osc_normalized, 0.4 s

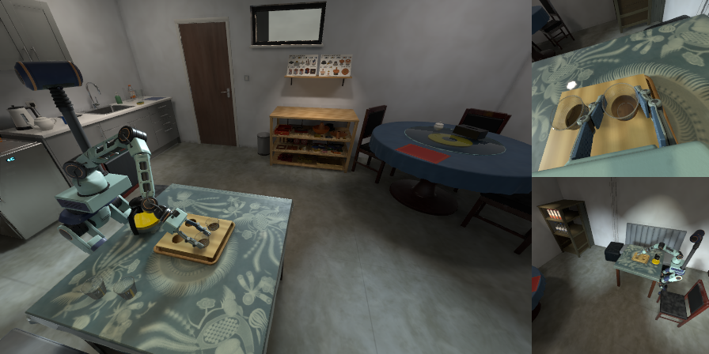R 743 -114 838, 79 3 -61, 4 -100 0, 63. Base. Camera 1188 -682 1579, -20 83 -52, 97 23 -1

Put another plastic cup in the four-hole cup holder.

[0.001, -0.001, -0.016, 0.000, 0.000, 0.000, 0.09, 0.000, 0.000, 0.000]
